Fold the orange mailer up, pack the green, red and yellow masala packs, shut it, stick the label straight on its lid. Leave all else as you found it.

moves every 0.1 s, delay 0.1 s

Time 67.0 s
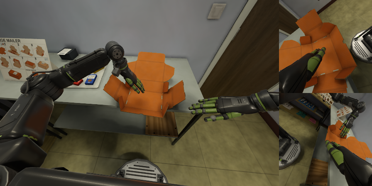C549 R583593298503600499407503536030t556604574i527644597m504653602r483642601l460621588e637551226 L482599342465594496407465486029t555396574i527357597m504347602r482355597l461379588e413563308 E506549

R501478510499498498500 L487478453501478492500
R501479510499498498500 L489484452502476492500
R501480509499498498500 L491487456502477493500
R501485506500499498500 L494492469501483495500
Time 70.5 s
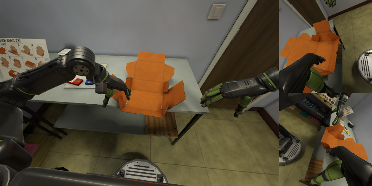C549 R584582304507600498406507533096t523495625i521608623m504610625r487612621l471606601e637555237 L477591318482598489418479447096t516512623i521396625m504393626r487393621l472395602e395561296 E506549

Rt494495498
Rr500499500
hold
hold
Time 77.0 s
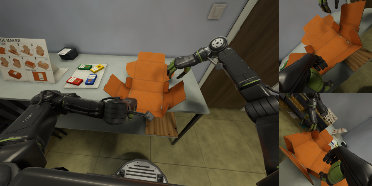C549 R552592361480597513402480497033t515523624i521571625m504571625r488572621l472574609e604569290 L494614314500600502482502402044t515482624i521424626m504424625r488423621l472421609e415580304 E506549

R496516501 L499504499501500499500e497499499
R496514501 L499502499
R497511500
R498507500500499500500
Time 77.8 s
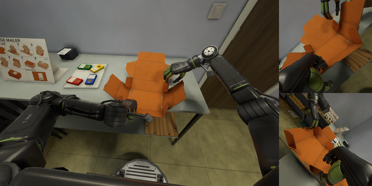C549 R550600363480597513402480496033t515523624i521571625m504571625r488572621l472574609e603572290 L494616314501600503482503402044t515482624i521424626m504424625r488423621l472421609e414580304 E506549

R500499499
hold
hold
R500499499
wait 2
R499502500 L500501501501500500500
R498506500 L501503504503500500500
R497511501 L501506509505500500500
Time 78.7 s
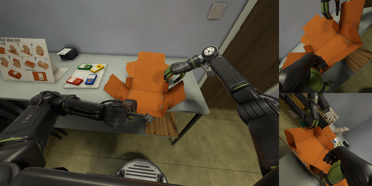C549 R550601363480597513402480496033t515523624i521571625m504571625r488572621l472574609e602573290 L494616314501600504482504402044t515482624i521424626m504424625r488423621l472421609e414580304 E506549

R497515502 L502509512506500499500
R496518502501501500500 L503511514507500498500
R495519502 L503512514507500498500
R496517501e495505501 L502511514507500499500
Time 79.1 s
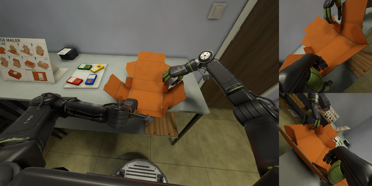C549 R549608364480597514402480497033t515523624i521571625m504571625r488572621l472574609e600577290 L495621321502599514482514403044t515482624i521424626m504424625r488423621l472421609e414583302 E506549

R497514501t500504500i500496500m500496500r500495500l500495500e496503501 L502510513507500499500t500495500i500506500m500505500r500505500l500504500
R498509501e497502501 L502508511506500499500
R498505500m500496500l500495500 L501505507504500499500i500506500m500505500
R499500499500500501500t500503500i500496500m500496500r500495500l501495500 L501501504502500499500t500496500i500506500m500505500r500504500l500504500
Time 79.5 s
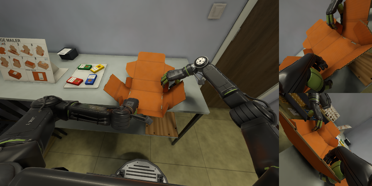C549 R548614365480597514402480497027t515526624i521568625m504568625r488568621l472570609e599578290 L496625327503597522482523404035t515479624i521429626m504428625r488427621l472424609e413584301 E506549

Rt500503500i500496500m500496500l501495500 Lt500496500i500506500m500505500r500504500l500504500
Rm500496500r500495500l500495500 L500498501i500506500m500505500r500504500l500504500
Rt499503500i500496500m500496500r500495500l500495500 Lt500496500i500506500m499505500r500504500l500504500
Rt499503500i500496500m500496500r500495500l500495500 L500498500t500496500i500506500m499505500r500504500l500505500
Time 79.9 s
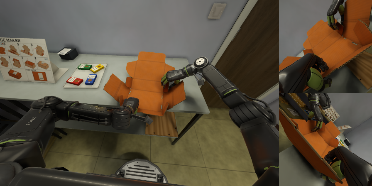C549 R548615365479597514402480497021t516528624i521564625m504564625r488564621l473565609e599578290 L496625328504597523482524405026t515475624i521435626m505433625r488431621l472428610e413585301 E506549

Rt500503500i500496500m500496500r500495500l500495500 L500498500t500496500i500506500m500505500r500504500l500505500
Rt500503500i500496500m500495500r500495500l500495500 L500498501499500500500t500501500i500507500m500505500r500504500l500506500
Rt500504500i500496500m500495500r500495500l500495500 L500498501i500502499m500505500r500504500l500506500
Ri500496500m500495500r500495500l500495500 L500498500t500502500m500505500r500504500l500506500
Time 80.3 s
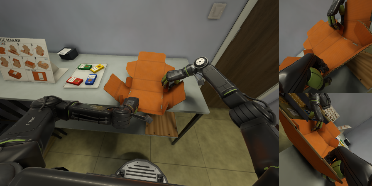C549 R548615365479597514402480497013t515531624i521559625m504559625r488557622l472558609e599578290 L497625328504597523482523404018t515472624i521441626m504439625r488435621l472434610e413584301 E506549

Rt500504500i500496500m500495500r500495500l500496500 L500498500m500505500r500504500l500506500
Rt500504500i500496500m500495500 Lt500498500i500501500m500501500r500507500l500508500
Rt500504500i500495500m500496500 L500498500t501485497i500507498m500503498r500509500
Rt500504500 Lt503473491i499514495m501506496
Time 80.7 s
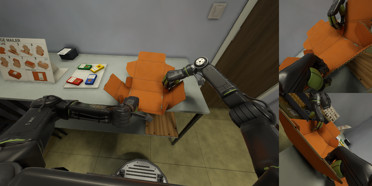C549 R548615365479597514402480497002t515536624i521554625m504553625r487552622l472553609e599578290 L497624329504597522482523404017t515474624i521442625m504443626r487442621l472443610e413584301 E506549

Rt501506498i500498499m500499499r500497500l500497500 Lt504468487i499517493m501509495
Rt502519493i499492496m500495497 Lt502479491i499516493m501509496r501506498
Rt504529486i499486493m501492495r501495498 Lt502480491i499517492m500510496r501506497l501502500
Rt504530484i499485492m501491495r501494497 Lt502479491i498517493m500510496l501503500
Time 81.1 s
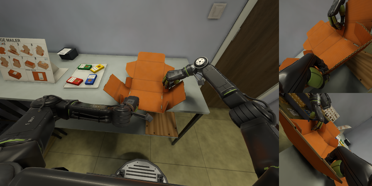C549 R548615365479597514402480497000t515539624i520552625m504552625r487551623l472551609e599578290 L497624329504597523482523404000t516461622i521447624m505446624r488447621l472446610e413584301 E506549

Rt504530485i499483492m501490495r501493497l501499500 Li498518493m500510496l500504500
Rr501494497 L499500499t502477490m501510496
Rt503528486
Rr501494497
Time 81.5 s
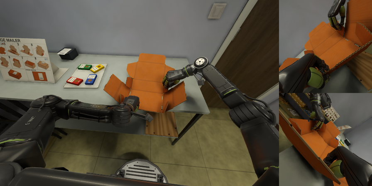C549 R548615365479597514402480497000t516540623i522552625m504551625r487550622l473549609e599578290 L497623329504597523481524405000t516462622i521449625m504448624r488449620l472450610e413584301 E506549

hold
L498501499498500501500
L499501501495500502500
L499501503491499502500
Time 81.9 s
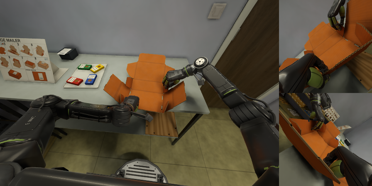C549 R548615365479597514402479497000t516540623i522552625m504551625r487550622l473549609e599578290 L497623329504597522481523404000t516462622i521449625m505448625r488449620l472450610e413583301 E506549

L499501505485499503500e504489507
L500501507481500504500e506486509
L500501508478500505500
R499499499501501499500t502529486r502493497 L500501508477499505500
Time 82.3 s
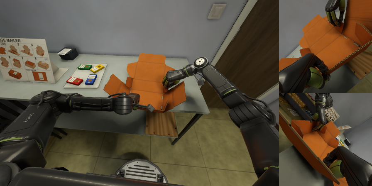C549 R548615365479597514402480497000t516540623i522552625m504551625r487550622l473549609e599578291 L497623331500600499481499402000t516463622i520449625m505448624r488450620l472450610e416578306 E506549

R499499498502501498500 L500502506480499505500t501476489i499517491r500502499
R498499495504502497500 L500501504484500504500
R496499491508504496500 L499501502489500502500
R495500488511505494500 L499501500494500501500
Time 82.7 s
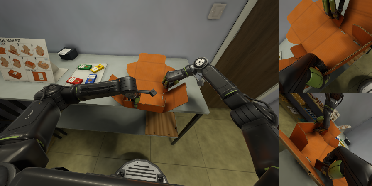C549 R547615364482597517402482498000t516540623i522552625m504551625r487549622l473549609e601579289 L498623333494597475482474405000t516463622i521449625m505448624r488449620l472450610e420576308 E506549

R494501486513506493500
R492502485514507494500
R492504485515507494500
R493506485515507494500
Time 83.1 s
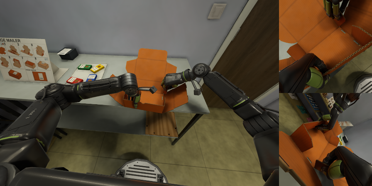C549 R545615360493593537400491503000t515539624i522551625m504551625r487550622l473549609e610581280 L498623333494595471482470406000t516463622i521449624m505448624r488449620l472450610e421576308 E506549

R493508486514507494500
R492510486514507495500i498485493r502492496
R492512487513508496500
R494513488513508496500
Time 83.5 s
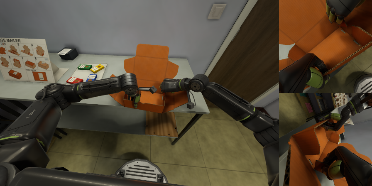C549 R543616356505582558401498512000t515539624i522551625m504551625r487550622l473549609e615583273 L498623333494595471482470406000t515463622i521449624m505448624r488449620l472450610e421576308 E506549

R495514489513507497500t503530485l500499499
R496513491512507497500 Lt501477490r501503499
R497511493510506498500
R499509496508504498500
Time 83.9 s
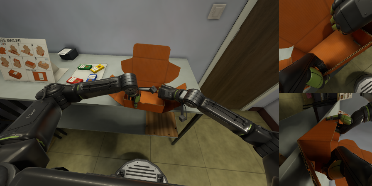C549 R540619352517565574402500522000t514539624i521551625m504551625r487550622l472549609e614594265 L498623334494595471482470406000t515463622i521449624m505448624r488449620l472450610e421576309 E506549

R500507498506502498500
R501506498506501499500
R501505498506501499500
R501505499505501499500
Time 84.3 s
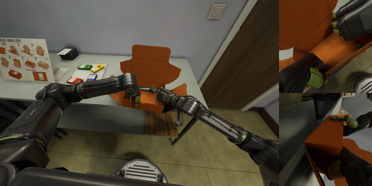C549 R540620351519555581403500523000t515539624i521551625m504551625r487551622l472549609e613598261 L498623334494595471482470406000t515463622i521449624m505448624r488449620l472450610e421576309 E506549

R501504500504501499500
Rr502491495l502500500
hold
hold
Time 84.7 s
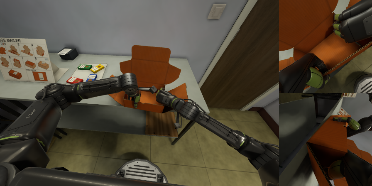C549 R540620351520551584403500523000t515539624i522551625m504551625r488551622l473549609e613599260 L498623334494595471482470406000t515463622i521449624m505448624r488449620l472450610e421576309 E506549

Rl499500500 Lt500484494i499511495m500506497r500502499
Lt500496499i500503499m500501499r500501500
R501504500500501501500 L499501498t500502500i500498500m500498500r500498500l500498500
R501505499499501501500 Lt500503500i500496500m500496500r500496500l500496500
L498501497500500500500t500506500i500491500m500490501r499489501l500492500
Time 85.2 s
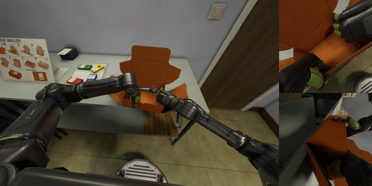C549 R540621351520552583403499524000t515539624i522551625m504551625r488551622l472549609e613599260 L498623333494595470482470407003t515465623i521447625m505446624r488448620l472448610e421576309 E506549

R502505500499501500500 Lt500512501i500487500m500488500r500486500l500484500
L499499498t500508501i500484500m500487500r500488501l500487500
Lt500504501i500491500m500493500r500493500l500492500
Rt504530485r501492496l501499500 L499497499501501500500i500497501l501494500
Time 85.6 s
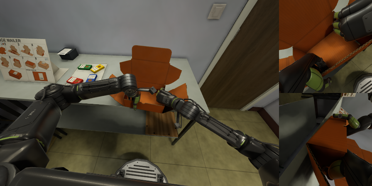C549 R540621351520553583403500524000t515539624i522551625m504551625r488550622l472549609e613599260 L497623333494595470482470406026t515474624i521433625m505434624r488434621l472435610e420576308 E506549

L499495498
R501504500 L499489498r500499500
L500481499
L500473500
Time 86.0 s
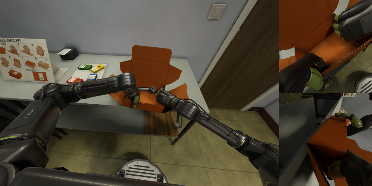C549 R540621351520553583403500524000t515539624i522551625m504551625r488550622l472549609e613599260 L497619332494596471481471406027t515474624i521432626m505432625r487432621l473430610e420574309 E506549

L500468499501502499500i500501499m499499500l500501500
L498469499504507498500t500496499i500503499m499500500r500501500e491484501
L495473500507513496500t500501500i500501500m500499500e485485497
L493478501509519493500t500495499i500502500m500501500
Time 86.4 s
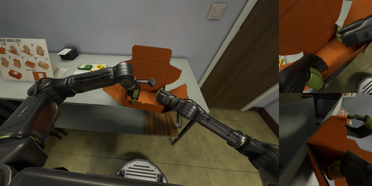C549 R540621351520552583403500524000t515539624i522551625m504551625r488550622l472549609e613599260 L496606333494597478470477407024t515472624i521434625m504432625r487433621l473431610e416568309 E506549

L492482501511523491500t501491498i500505499m500503499
L490484501513525491500t501485496i500508498m500504499
L490485501513526491500t501489497
L489485501513526490500t499509502i500495501m500499501
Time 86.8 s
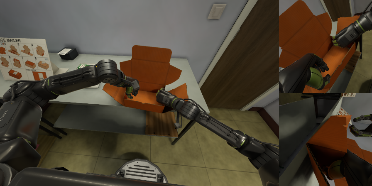C549 R540621351520553583403500524000t515539624i522551625m504551625r488550622l472549609e613599260 L492599334502600497436499423007t516460621i521441623m504435624r487433621l473431610e403567301 E506549

L486487501513524490500t499513504
L476490501511521491500
L466493502508518492500
L457496506506514492500
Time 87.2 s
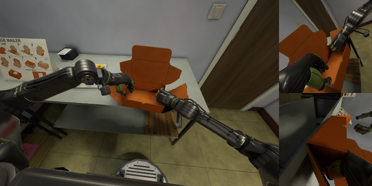C549 R540621351520553583403500524000t515539624i522551625m504551625r488550622l472549609e613599260 L483595335517598510416520449024t515473624i521434625m504433625r487433621l473431610e387566286 E506549

L452498511504512492500t500494500i500504500m500505500r500504500l500506500
L452499518503511493500
L454499524503510493500m500505500r500504500
L455499528503511493500t500499500i500499500m501500500r500503500
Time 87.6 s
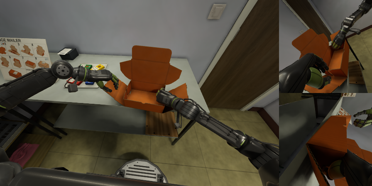C549 R540621351520553583403500524000t515539624i522551625m504551625r488550622l472549609e614599260 L462594343530595512412532464015t515467625i521437625m504438625r487437621l473436610e379564274 E506549

L456499529502511494500t500493498i500503499m500501499
L461503526502510492500t500499500i500503500m500501500e507508510
L467509522504509489500t500494498
Rt505530485r501492495l501499500 L478519513505507484500t501489496i500505499m500504499
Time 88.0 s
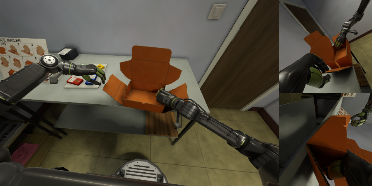C549 R540621351520553583403500524000t515539624i522551625m504551625r488550622l472549609e614599260 L445595354544589510413545479010t515464624i521440625m504439625r487439621l473437610e382569277 E506549

L490527504504505481500t500502500i500499500m500499500
L500526496504503482500i500499501m500500501
L508520490504501484500t499509503m500499501e507528492
L513512491503501488500e508526493
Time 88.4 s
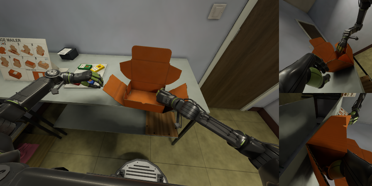C549 R540621351520553583403500524000t515539624i522551625m504551625r488550621l472548609e614599260 L444606354567573512428569487011t515465624i521439626m504439626r487439621l473437610e386581275 E506549

L517504496501501492500t500505501i500497500m500497500r500497500l500497500e510522498
Re501499500 L521496500500502496500m500497500e511516504
Rr501493496 L524490500500503499500t500505500i500495500m500495500r500495500l500495500e511511507
L525487497500504500500t500506500i500494500m500494500r500494500l500494500
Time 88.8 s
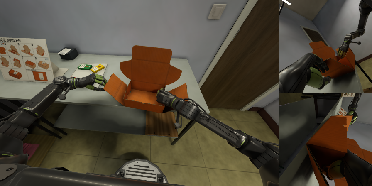C549 R540621351520553583403500524000t515539624i522551625m504551625r488550621l472548609e614598261 L453605353573567511434574490018t515470625i521436626m504437625r487436621l473434610e390588276 E506549

L525488493500505501500r500496500
R502504500 L524490492501505501500t500508500i500492500m500492500r500492500l500492500
L523492492500504501500
L518495493500503501500
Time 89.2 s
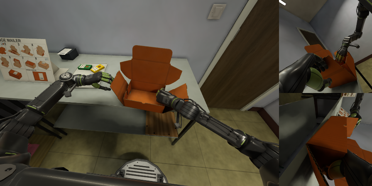C549 R540621351520553583403500524000t515539624i522551625m504551625r487550621l472548609e614598261 L462602351573568506432573494032t515476625i521429626m504430625r487429621l473427610e392589278 E506549

L512497495500502501500
L506498497
L502498499500501500500
L500499499
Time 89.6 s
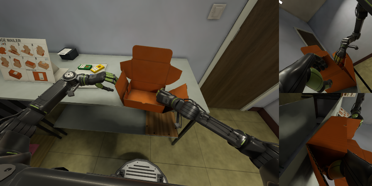C549 R540621351520553583403500524000t515539624i522551625m504551625r487550621l472548609e614598261 L466601349573569504431573496037t515479624i521427626m504427625r487426621l473424610e393589279 E506549

hold
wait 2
L501499500
L502499500
hold
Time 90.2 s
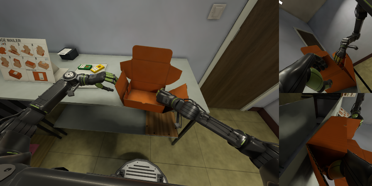C549 R540621351520553583403500524000t515539624i522551625m504551625r487550621l472548609e614598261 L466601349573569504432573496037t515479624i521427626m504427625r487426621l473424610e393589279 E506549

hold
Rt504529486r501494497l500499499
hold
L503499499t500506500i500495500m500495500r500495500l500495499
L506499498500502500500
L512501497500504501500m500495500
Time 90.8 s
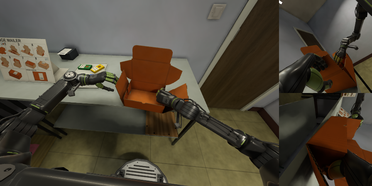C549 R540621351520553583403500524000t515539624i522551625m504551625r487550621l472547608e614598261 L467601349573569503432573497045t515483625i521423626m504424625r487422621l473421609e394589280 E506549

L518502497500505502500
L522504496500506502500t500505500i500493500m500494500r500495500l500495500e510501512
L522505495500507503500i500492499m500495500
L520507494501506504500i501492499
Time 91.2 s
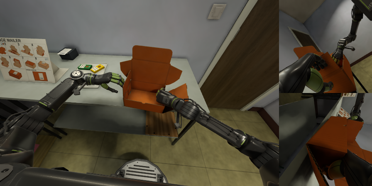C549 R540621351520553583403500524000t515539624i522551625m504551625r487550621l472547608e614598261 L476603348571571497429571503055t514488625i520418625m504418625r487418621l472416609e398590285 E506549

L518509494501505505500
L516509495501505506500t501502500i501495500m500499500r500498500l500498500
L514508497501506507500i500495500m500499500
L512508499501506508500t501500500i500498501m500499500r500500501l500501500
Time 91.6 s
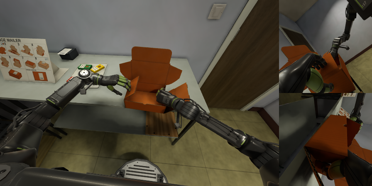C549 R540621351520553583403500524000t515539624i522551625m504551625r487550621l472547608e614598261 L482607346564576492424564510060t515490625i522413625m504418625r487415621l472413609e402590289 E506549

L509508499501506510500t500499500i500503501m500499501r500501500
L508507499502505512500i500505501
L506507499503505513500m500499501
L505506499503504514500t500495500i500504500m500504501r500505500l500504500
